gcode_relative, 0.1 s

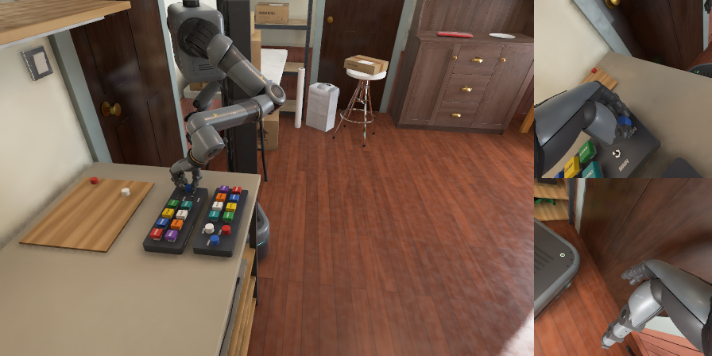R 28 -368 568, -25 1 -97, 97 0 -25, 96, tips 17 -13 122, 29 106 123, 6 107 125, -18 107 121. L 203 473 844, 1 1 -100, -72 69 0, 13, tips 17 -33 122, 25 -61 123, 6 -63 124, -14 -43 56. Base. Camera 271 1337 1468, -30 -76 -58, -93 36 1

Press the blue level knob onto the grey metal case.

T2 G91 G1 X1.0 Y0.2 Z7.3 A0.0 B0.0 C0.0 S11.5
T2 M100 (thumb) -1.0 7.1 2.0
T2 M100 (index) 0.5 -3.7 1.1
T2 M100 (middle) 0.0 -4.0 1.0
